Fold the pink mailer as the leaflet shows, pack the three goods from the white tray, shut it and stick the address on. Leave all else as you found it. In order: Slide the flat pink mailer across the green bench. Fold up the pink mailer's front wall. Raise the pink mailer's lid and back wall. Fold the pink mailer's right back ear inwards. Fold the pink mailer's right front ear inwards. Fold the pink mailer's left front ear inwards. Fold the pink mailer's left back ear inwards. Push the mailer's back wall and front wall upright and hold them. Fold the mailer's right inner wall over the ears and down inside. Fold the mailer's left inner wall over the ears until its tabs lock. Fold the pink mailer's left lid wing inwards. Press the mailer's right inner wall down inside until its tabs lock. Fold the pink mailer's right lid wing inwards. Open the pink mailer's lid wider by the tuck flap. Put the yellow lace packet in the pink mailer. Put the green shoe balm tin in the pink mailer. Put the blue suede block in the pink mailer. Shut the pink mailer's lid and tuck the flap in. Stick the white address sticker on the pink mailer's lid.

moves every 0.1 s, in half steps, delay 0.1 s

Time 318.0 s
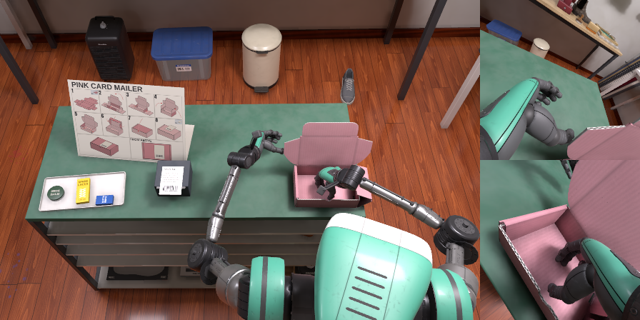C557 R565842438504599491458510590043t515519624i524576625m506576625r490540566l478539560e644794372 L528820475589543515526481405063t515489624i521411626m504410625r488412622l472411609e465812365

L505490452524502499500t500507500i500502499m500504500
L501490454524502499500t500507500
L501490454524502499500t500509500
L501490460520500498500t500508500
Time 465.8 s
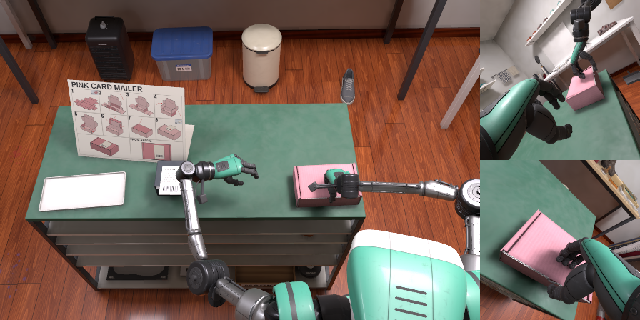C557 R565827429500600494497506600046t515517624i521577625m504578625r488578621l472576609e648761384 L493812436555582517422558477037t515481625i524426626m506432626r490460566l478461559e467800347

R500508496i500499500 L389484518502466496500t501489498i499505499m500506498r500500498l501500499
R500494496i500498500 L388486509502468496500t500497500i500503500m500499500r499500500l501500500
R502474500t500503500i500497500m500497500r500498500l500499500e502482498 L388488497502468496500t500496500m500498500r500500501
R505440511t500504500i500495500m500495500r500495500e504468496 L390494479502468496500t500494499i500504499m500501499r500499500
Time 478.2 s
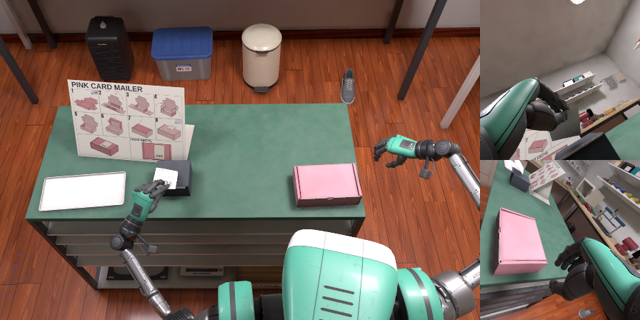C557 R610808447478597514419474553028t515526624i521568626m504568625r488568621l473570609e659768349 L426810426550525583487597479000t515458624i525450626m506447625r490457556l478458551e445826317

L521444496498500496500
L550462506493498491500
L579484513490498485500
L597496517488498483500
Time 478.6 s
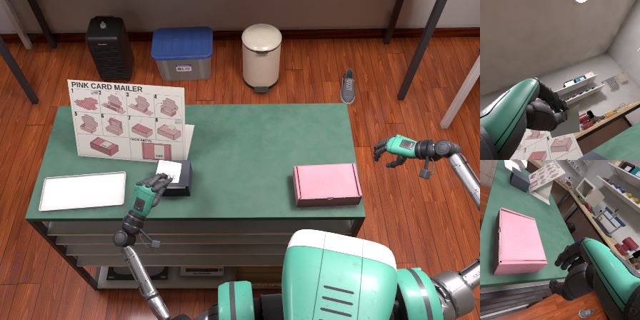C557 R610808447479597514419474553028t515526624i521568626m504568625r488568621l473570609e659768349 L432800426550525583492597475000t515458624i525450626m506447625r490457556l478458551e444826313

L599498515488498483500t504479491i496511495e529518473
L597500515488498483500e521512474
L595500515488498483500
L595500517488498485500
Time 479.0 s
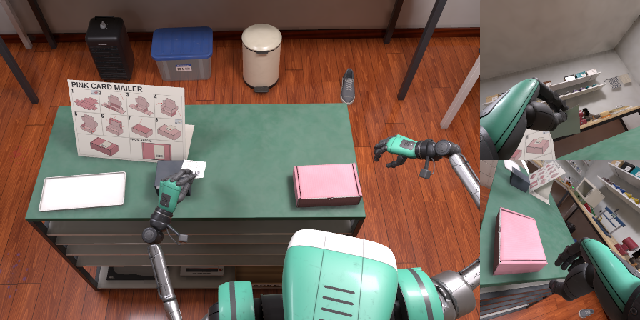C557 R610808447478597514419474553028t515526624i521568626m504568625r488568621l473570609e659768349 L452800430553526581504594467000t515458624i524450626m506447625r490457556l478458551e450829308

L595498517488498485500
L595498517488498485500e503502494
L595500515488498485500e492496497
L595500513487498486500e481490504
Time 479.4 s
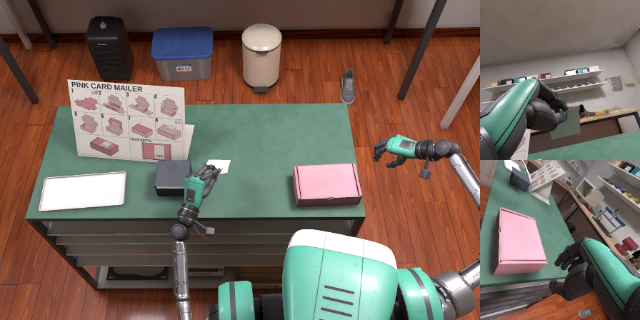C557 R610808447478597514419474553028t515526624i521568626m504568625r488568621l473570609e659768349 L472800434555528579515590458000t515458624i524449626m506447625r490457556l478458551e453831306

L595500513489496489500e466482512
L596500509493496493500
L596502507494496499500
L594500505494494503500e435450555
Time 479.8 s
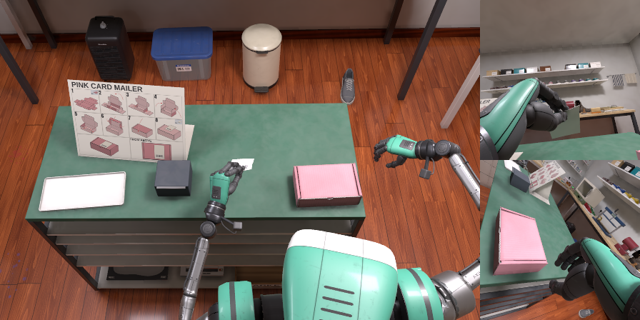C557 R610808447479597514419474553028t515526624i521568626m504568625r488568621l473570609e659768349 L491800436555529578522586453000t515458624i524449626m506447625r490457556l478458551e447828309

L592502504491494505500
L594504503492494503500
L596504505494494503500
L598502505494496503500
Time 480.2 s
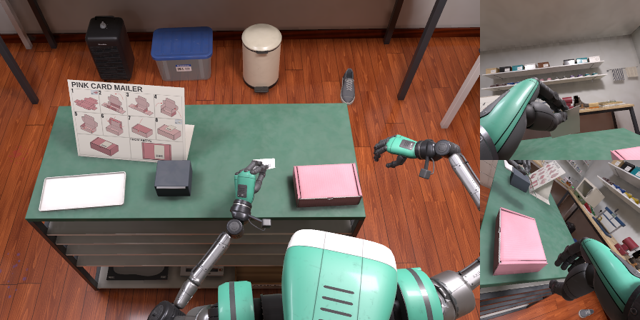C557 R610808447479597514419474553028t515526624i521568626m504568625r488568621l473570609e659768349 L511801437551534579522584450000t515458624i524449626m506447625r490457556l478458551e438820321

L596500505493496505500
L596500505493496505500
L596502505494496503500e571522546
L596502505494496503500
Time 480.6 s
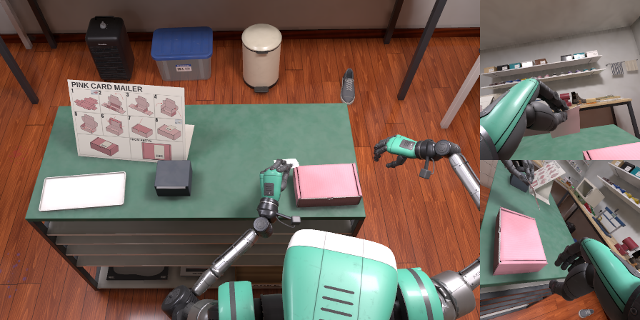C557 R610808447479597514419474553028t515526624i521568626m504568625r488568621l473570609e659768349 L531801439547540579521582446000t515458624i524449626m506447625r490457556l478458551e448822332

L592502502
L586504502
L580508503
L578510503500500500500
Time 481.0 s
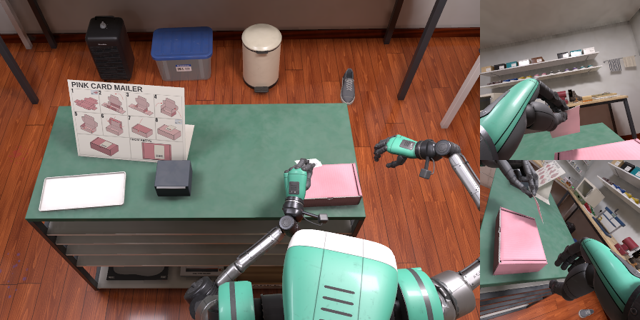C557 R610808447479597514419474553028t515526624i521568626m504568625r488568621l473570609e659768349 L549802439546542578521581445000t515458624i524449626m506447625r490457556l478458551e463826340

L578510503
L580510503
L576508503
L548506499
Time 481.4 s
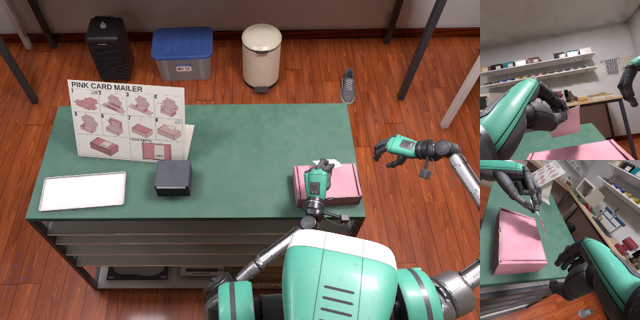C557 R610808447479597514419474553028t515526624i521568626m504568625r488568621l473570609e659768349 L565805440545542578521581445000t515458624i524449626m506447625r490457556l478458551e477827343

L518502498
hold
hold
hold
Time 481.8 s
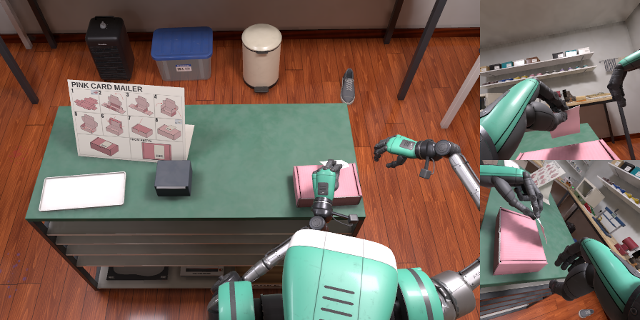C557 R610808447479597514419474553028t515526624i521568626m504568625r488568621l473570609e659768349 L570805440545542578521581445000t515458624i524449626m506447625r490457556l478458551e482827344

R483502504497486494500 L500510498
R467502510496474485500 L502520496
R452502515494466481500 L503526494
R454504515494466481500 L503526494
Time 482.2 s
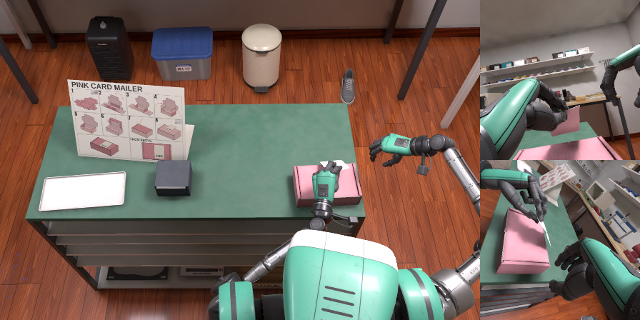C557 R606808448483598510412480544028t515526624i521568626m504568625r488568621l473570609e656768353 L570808439545542578521581445000t515458624i524449626m506447625r490457556l478458551e482827344

R454504513494466481500 L501524490
R456504511494466481500 L502520486
R455504509494466481500 L502518482
R453506509496466483500 L500518484
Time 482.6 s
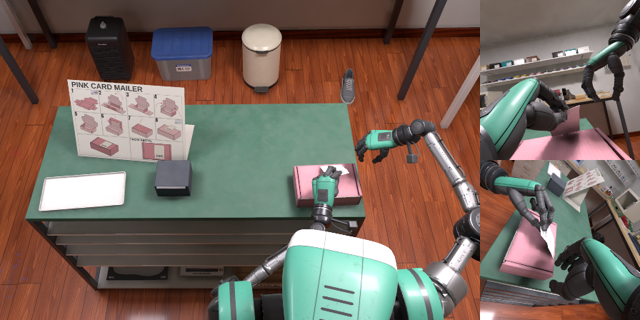C557 R597809451495600503403494522028t515526624i521568626m504568625r488568621l473570609e646767366 L570812437545542578521581445000t515458624i524449626m506447625r490457556l478458551e482829341

R441510507498474486500 L500518484
R425514506497482490500e448494536 L500518486
R409520500e456498529 L502520486
R406522497e463502522 L501518490
